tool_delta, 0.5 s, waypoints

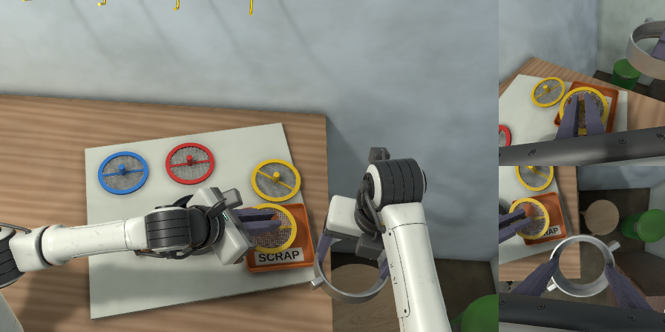R 202 825 336, 0 100 0, 97 0 -24, 96. L 72 892 444, 64 66 39, 53 0 -85, 12. Base. Camera 983, 3 84 53, 100 -4 0

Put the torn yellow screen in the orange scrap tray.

R500499499500500500508 L509511512498500502488 B500500500
